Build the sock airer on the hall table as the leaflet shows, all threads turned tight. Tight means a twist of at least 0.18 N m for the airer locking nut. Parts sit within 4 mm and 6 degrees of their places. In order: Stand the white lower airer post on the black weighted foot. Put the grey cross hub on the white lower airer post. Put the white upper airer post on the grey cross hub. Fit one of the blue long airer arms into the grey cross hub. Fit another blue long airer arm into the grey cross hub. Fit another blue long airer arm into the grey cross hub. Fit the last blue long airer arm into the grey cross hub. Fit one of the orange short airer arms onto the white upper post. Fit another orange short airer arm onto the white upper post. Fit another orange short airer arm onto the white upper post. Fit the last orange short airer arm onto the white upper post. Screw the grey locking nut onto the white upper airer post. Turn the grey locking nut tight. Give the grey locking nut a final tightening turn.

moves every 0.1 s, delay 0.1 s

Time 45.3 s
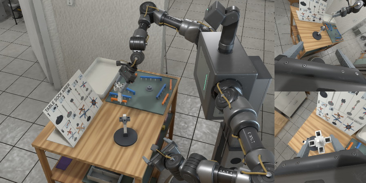C540 R471767562449581470449500586064e516685641 L518749442466552578576467555110e597690362

R510499444500482500500
R510502446499484500500
R510504452499486500500e484505468
R508505463499489500500
R506503477500493500500
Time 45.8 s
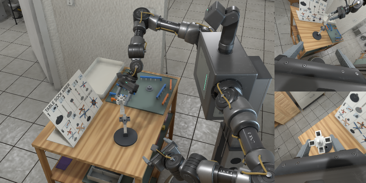C540 R476768535460581457427500568064e506687624 L518749442466552578576467555110e597690362

R503501489500497500500
R501500498500499500500
hold
R500500501
hold
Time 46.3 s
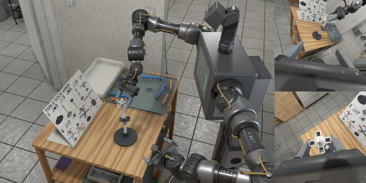C540 R477769531462581455424500565064e504688620 L518749442466552578576467555110e597690362

R501500502
R501500505
R502502511
R503504517
R504505518
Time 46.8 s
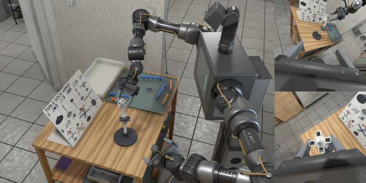C540 R478769533462581455424500565064e505688622 L518749442466552578576467555110e597690362

R503505514
R502505507
R500506502
R500506500
R500507500
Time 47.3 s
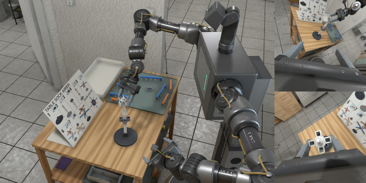C540 R478772538462581455424500565064e507691628 L518749442466552578576467555110e597690362

R500507501
R500507501
R500508500
R500511500
R501511500
